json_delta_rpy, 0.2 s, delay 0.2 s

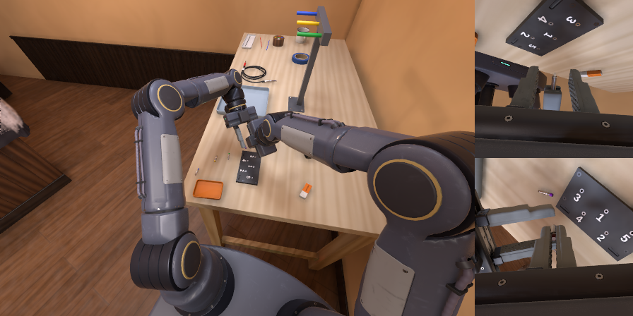R 489 181 110, 35 43 -83, -54 -64 -55, 5. L 503 198 93, -45 -54 -71, 77 -64 0, 36. Camera 42 33 626, 56 26 -79, 41 -91 0

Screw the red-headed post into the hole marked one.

{"right": {"position": {"x": -4.5, "y": -4.6, "z": -5.3}, "rotation": {"roll": -5.5, "pitch": 4.5, "yaw": -0.2}, "grip": 0.00}, "left": {"position": {"x": 13.9, "y": 16.8, "z": 11.9}}}
